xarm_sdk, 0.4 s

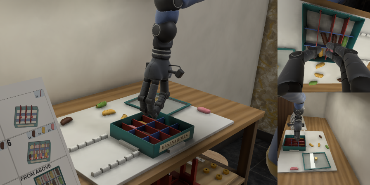R 636 -89 94, -1 10 -99, -11 99 10, 13, tips 0 -18 176, 15 17 178, -15 17 178. Base. Camera -30 718 533, 63 -69 -34, -72 -69 5
arm.set_servo_cartesian([635.9, -88.7, 94.4, 174.1, -0.1, -173.8])
arm.set_gripper_position(71)
arm.move_thumb(0.0, -18.2, 176.5)
arm.move_index(15.2, 16.9, 178.3)
arm.move_middle(-15.2, 17.0, 178.3)
base.move(0.0, 0.0, 0.0)

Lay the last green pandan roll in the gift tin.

arm.set_servo_cartesian([732.4, -93.4, 95.5, 173.7, -0.8, -142.0])
arm.set_gripper_position(67)
arm.move_thumb(0.0, -18.2, 176.4)
arm.move_index(15.2, 16.7, 178.3)
